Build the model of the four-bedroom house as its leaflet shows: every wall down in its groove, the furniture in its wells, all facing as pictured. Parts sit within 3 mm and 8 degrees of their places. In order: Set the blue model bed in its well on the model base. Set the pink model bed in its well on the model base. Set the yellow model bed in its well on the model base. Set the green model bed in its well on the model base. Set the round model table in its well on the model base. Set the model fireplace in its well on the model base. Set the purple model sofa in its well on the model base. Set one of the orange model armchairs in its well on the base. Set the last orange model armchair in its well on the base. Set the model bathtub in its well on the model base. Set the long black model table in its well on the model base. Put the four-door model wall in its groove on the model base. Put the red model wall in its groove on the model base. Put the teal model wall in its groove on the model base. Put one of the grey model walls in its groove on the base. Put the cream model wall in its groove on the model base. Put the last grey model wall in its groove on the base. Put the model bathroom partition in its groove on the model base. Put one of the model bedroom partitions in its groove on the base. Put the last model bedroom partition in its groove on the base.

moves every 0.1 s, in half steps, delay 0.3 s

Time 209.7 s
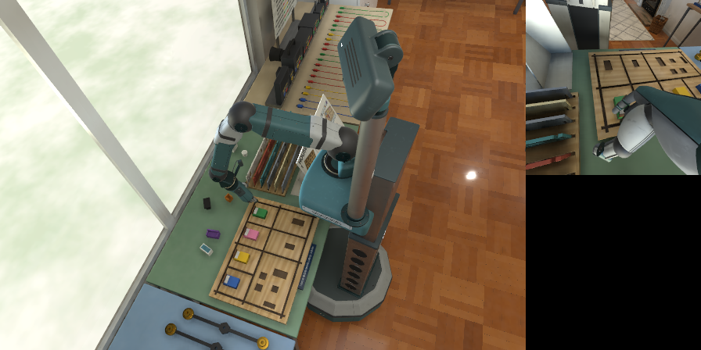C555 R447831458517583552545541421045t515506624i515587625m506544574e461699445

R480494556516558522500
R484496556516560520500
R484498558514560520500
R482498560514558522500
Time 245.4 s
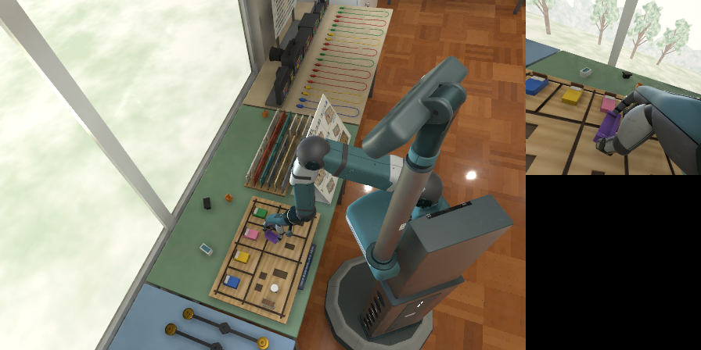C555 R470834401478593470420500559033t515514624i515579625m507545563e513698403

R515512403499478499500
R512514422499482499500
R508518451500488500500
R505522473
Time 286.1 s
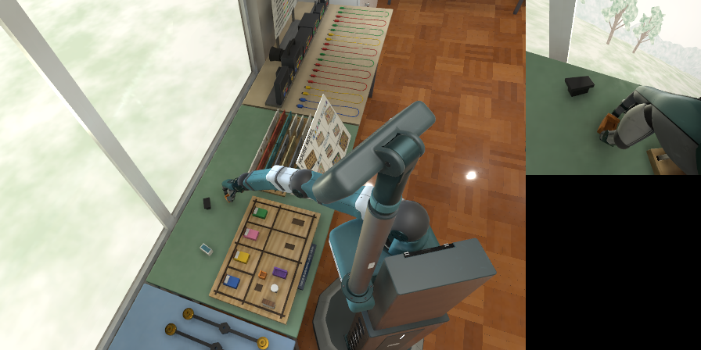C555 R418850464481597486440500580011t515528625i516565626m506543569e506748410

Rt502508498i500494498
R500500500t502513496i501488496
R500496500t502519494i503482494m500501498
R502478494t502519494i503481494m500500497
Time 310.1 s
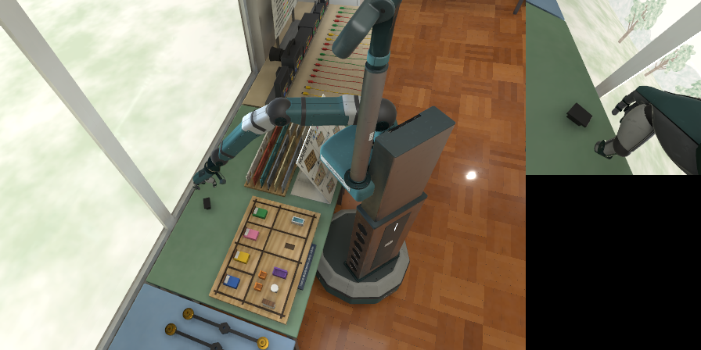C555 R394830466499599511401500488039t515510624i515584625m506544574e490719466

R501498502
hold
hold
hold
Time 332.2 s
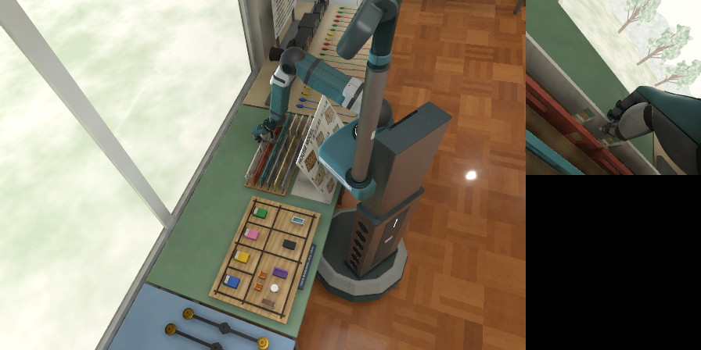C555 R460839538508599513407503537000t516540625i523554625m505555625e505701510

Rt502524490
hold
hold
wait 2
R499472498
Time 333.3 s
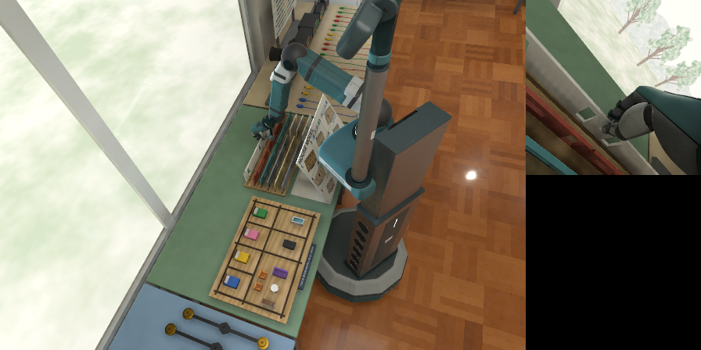C555 R459832537508599513407503536000t516541625i522555626m504555626e506696509

R464384433500484500500
R463384431500484500500
R463384431500484500500
R463382431501484502500
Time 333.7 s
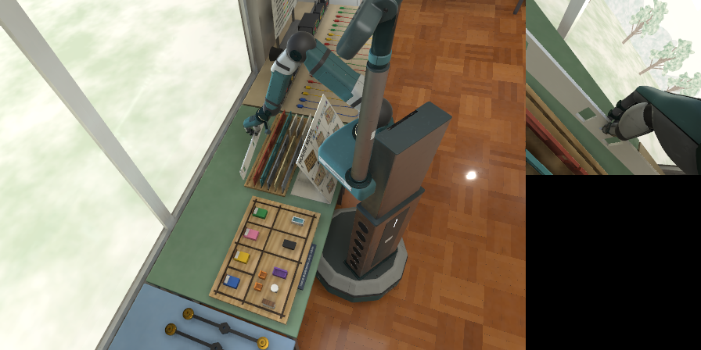C555 R453809526505599515403501526000t516541625i522555626m504555626e512679498

R463384431501484502500
R464386433500484500500
R465398439500486500500
R470414448501488502500
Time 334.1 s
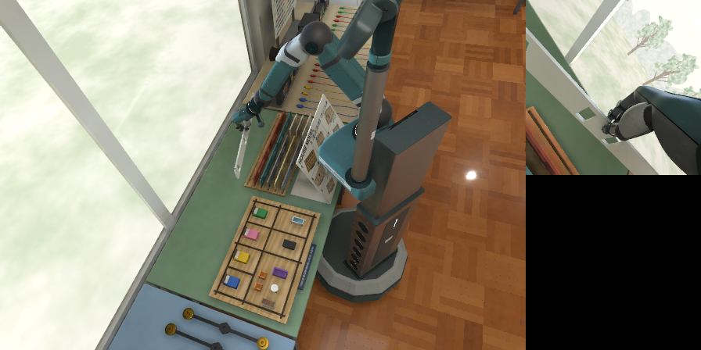C555 R445784512502599516401499514000t516541625i522555626m504555626e523664486

R479436462501492502500
R487456473500494500500
R493478486
hold
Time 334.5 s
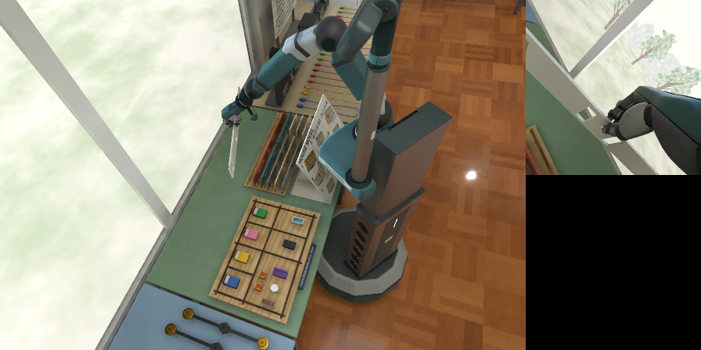C555 R439764501499599517400499504000t516541625i522555626m504555626e532656477

hold
hold
hold
B498500498
B493500491
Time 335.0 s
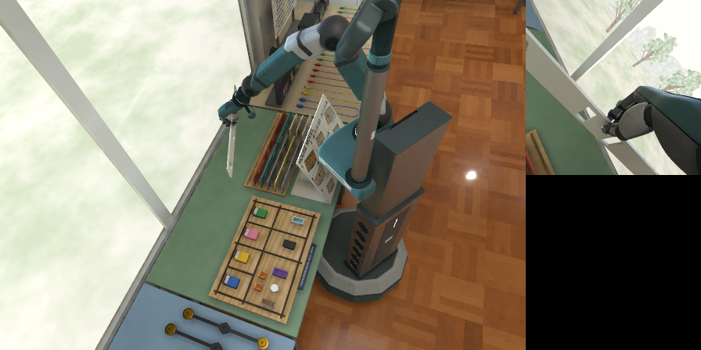C555 R437760498499599517400499502000t516541625i522555626m504555626e535654476

B485500480
B476501470
R504496498 B468501460
R503496501 B461502452
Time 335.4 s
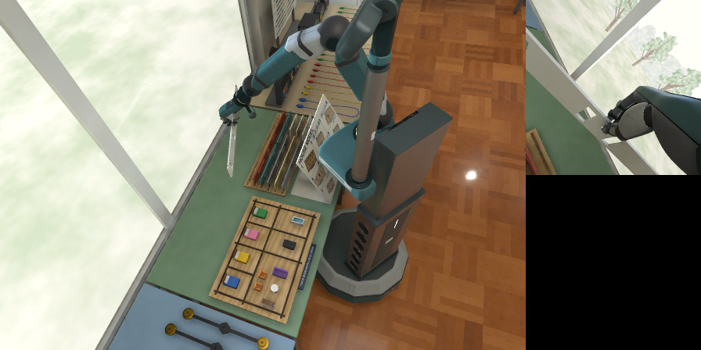C555 R439761499500599517400499504000t516541625i522555626m504555626e535654475

B454502443
B449503436
R502500499 B444504430
B440504425
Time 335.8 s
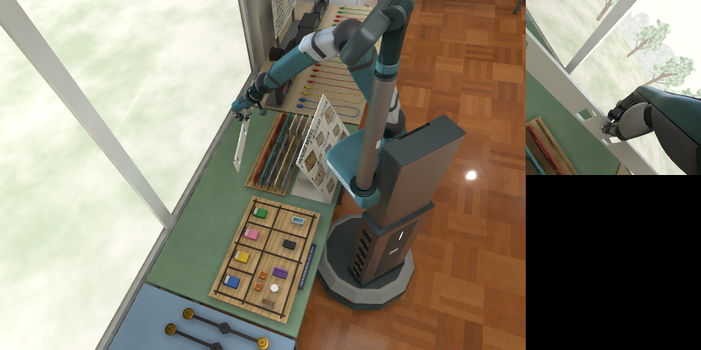C555 R453760504502599517401499517000t516541625i522555626m504555626e545654469

B436504423
B435505420
R501498498 B435505418
B435505420
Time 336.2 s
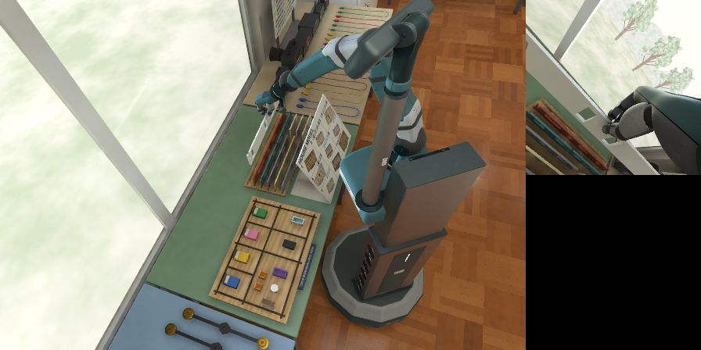C555 R478760508505599516407499537000t516541625i522555626m504555626e559654455

B436505422
B440504426
B444504431
B448504436
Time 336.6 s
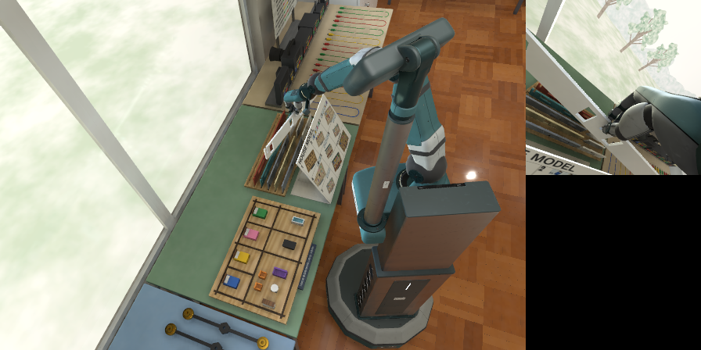C555 R507760506509599514419499559000t516541625i522555626m504555626e573654435

R499500502 B453503442
B460502452
B467502461
B475502469
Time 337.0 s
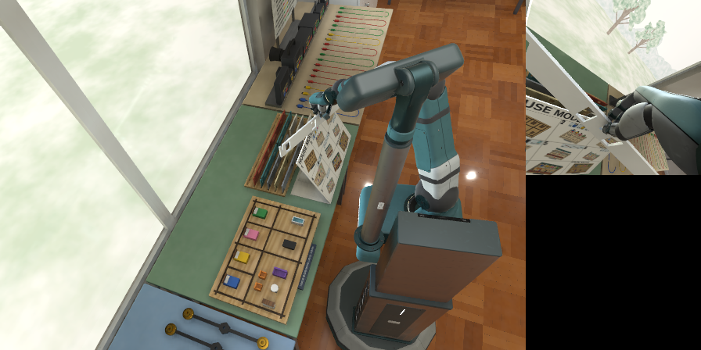C555 R530760499512599512433499574000t516541625i522555626m504555626e580654415

R500500502 B483501479
B491501490
R498500502 B493501500
B485501512
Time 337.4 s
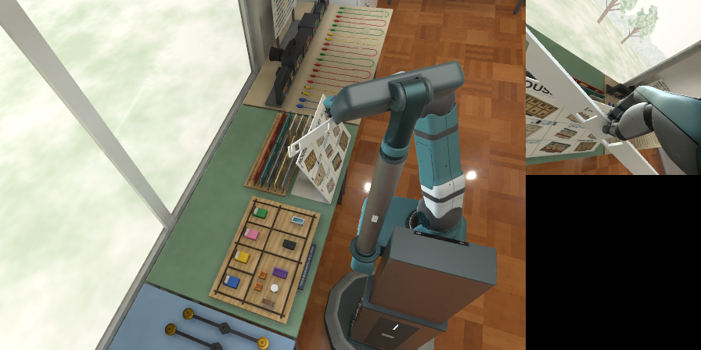C555 R541760493513599511442499581000t516541625i522555626m504555626e582654402

B470500525
B456499540
R494494489 B447498550
B442497554
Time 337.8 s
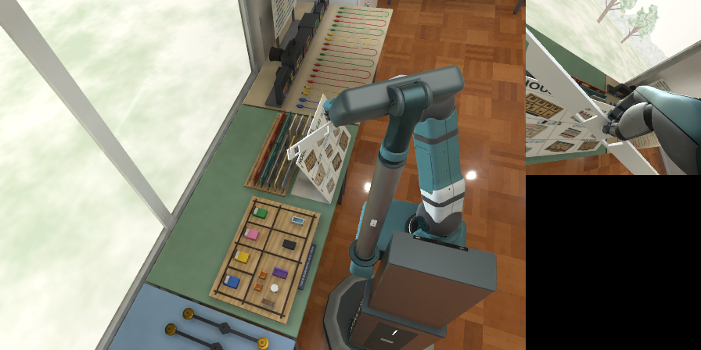C555 R538761488513599510441499581000t516541625i522555626m504555626e581654398

B442497554
B446498549
B455498541
R501500503500500500500 B467499531
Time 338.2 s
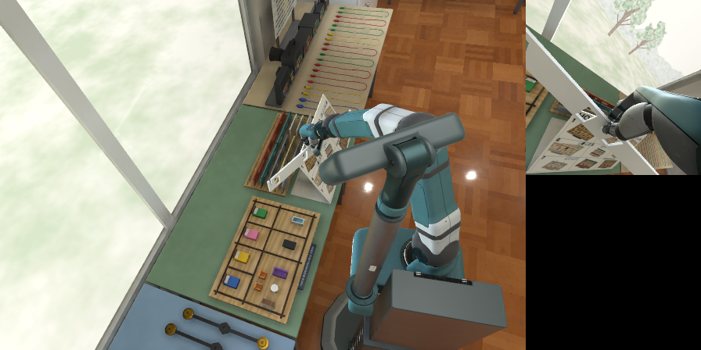C555 R513760457511599512430499572000t516541625i522555626m504555626e568654376

R502502505 B482499518
R504502506
hold
hold
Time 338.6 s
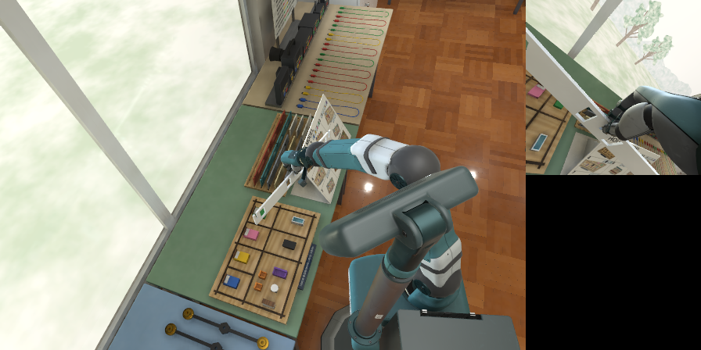C555 R497760431510599514423499564000t516541625i522555626m504555626e560654354

hold
hold
hold
R501502498 B500500500
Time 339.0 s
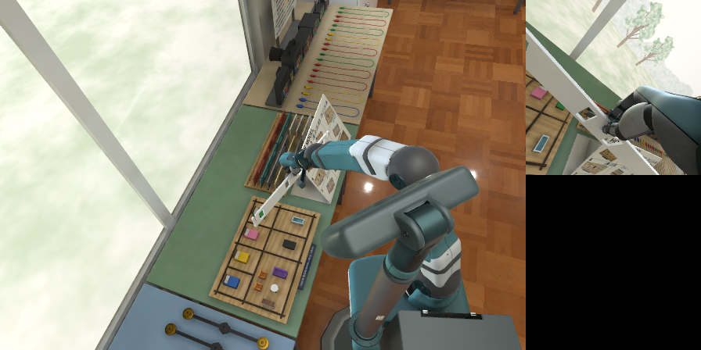C555 R496760431510599514423499564000t516541625i522555626m504555626e559654353

R498516481500498500500
R495534463500496500500
R492558441499492502500
R491576425499490502500
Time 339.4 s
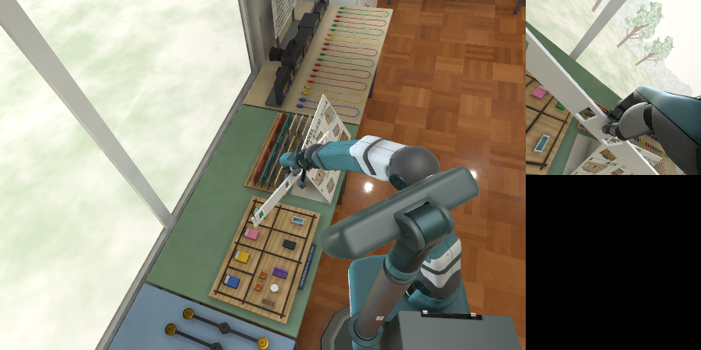C555 R497761430510599514423499564000t516541625i522555626m504555626e559654353

R490584413501488503500
R486586412501486503500
R476592416499486502500
R459592428498484504500
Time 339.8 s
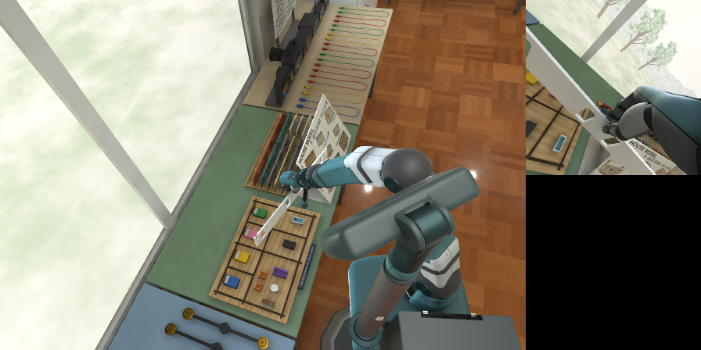C555 R495774417508599514419498559000t515541624i522555626m504555626e556655353

R437590446498484504500
R420588463499486502500
R410586475499486502500
R407584481498488504500
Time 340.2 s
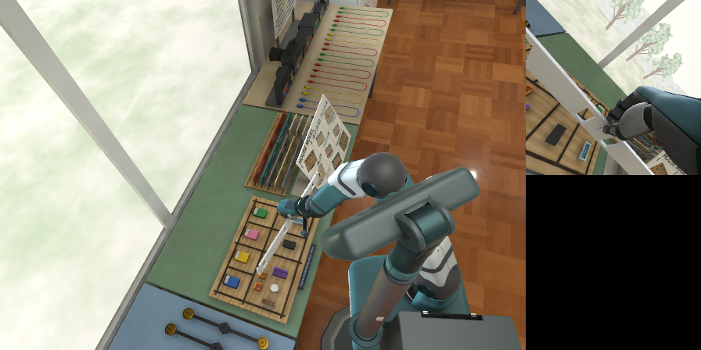C555 R488794401505599515413496549000t515541624i522555626m504555626e545662356

R408582483498490504500
R415580484500490504500
R437576488501492503500
R460572492
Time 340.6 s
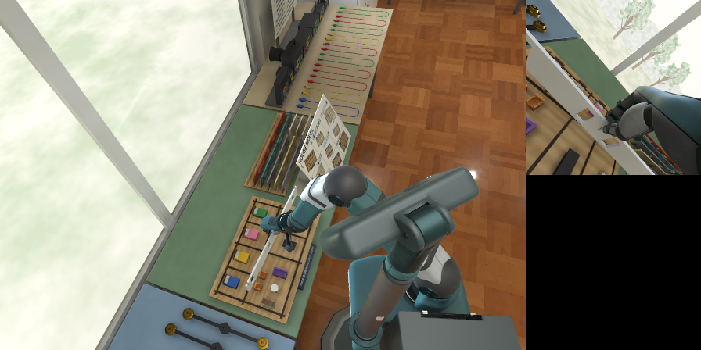C555 R470812396502599514409496541000t515541624i522555626m504555626e528678361

R481556498
R494538499
R498518499
hold
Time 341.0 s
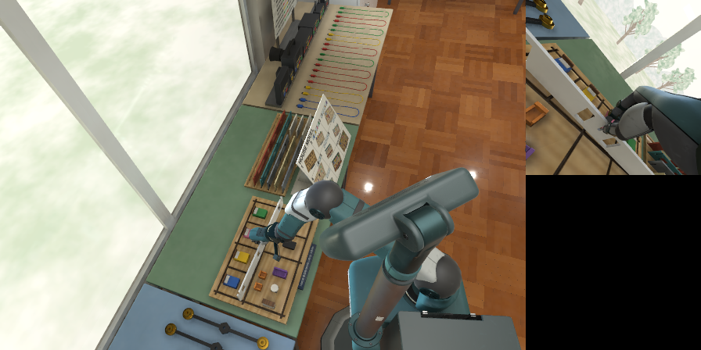C555 R458829395501599514407496536000t515541624i522555626m504555626e516695362

hold
R500498500500500500500
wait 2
R498498499501498498500
R496498498500496496500
R496498498500496496500
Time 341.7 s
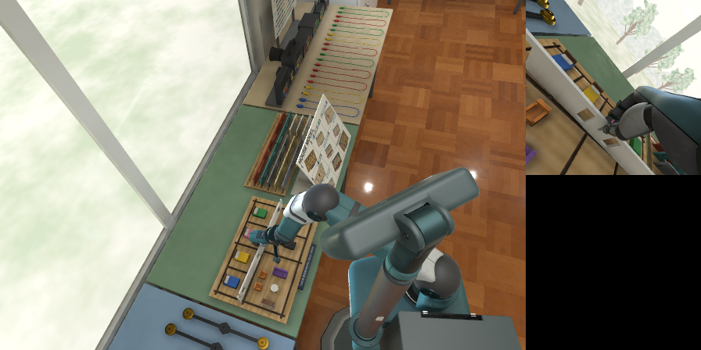C555 R458832395500599514407495536000t515541624i522555626m504555626e515700363

R496498498500496496500
hold
hold
hold
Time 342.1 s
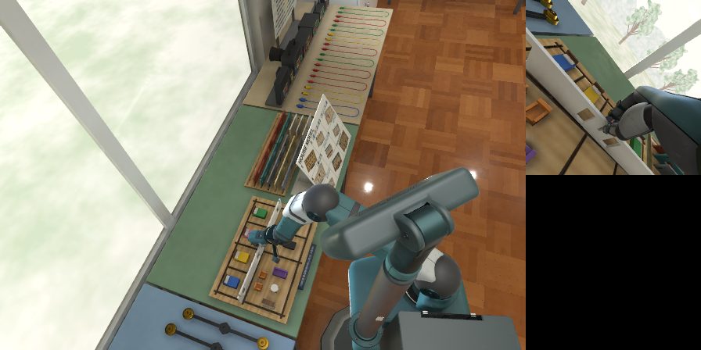C555 R457832394502599514406497535000t515541624i522555626m504555626e514699363

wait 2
R501500498
R504500497502500501500
R504502497
R501506498502500501500
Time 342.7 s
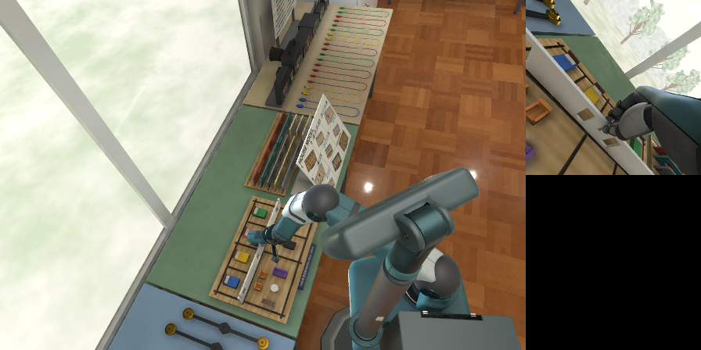C555 R457832394503599514406498534000t515541624i522555626m504555626e514699363

R500508500
R500508500
R500506500
R500506500
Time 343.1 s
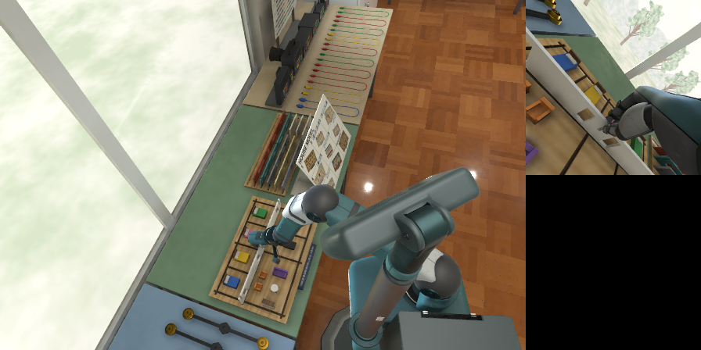C555 R457833394502599515406497533000t515541624i522555626m504555626e514700363

R501506503
hold
R504502502
R503504499
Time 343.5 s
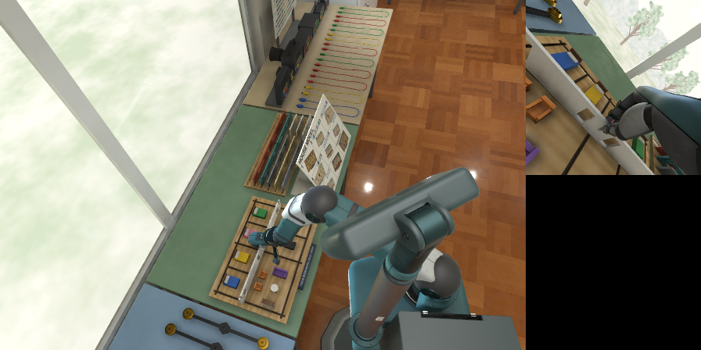C555 R457835394502599515406497533000t515541624i522555626m504555626e514701363

R504506497
R501506498
R501504498
hold
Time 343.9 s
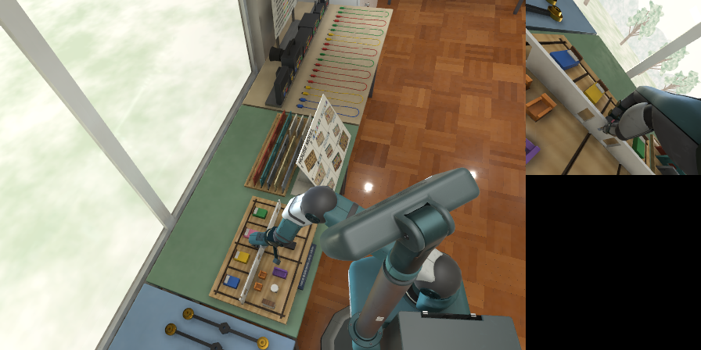C555 R458836394502599515406497533000t515541624i522555626m504555626e513702363

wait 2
Rt502512496i499493498m500495498
Rt500499500i500499500m500499500
Rt500498500i500502500m500502500
Rt500496500i500504500m500504500
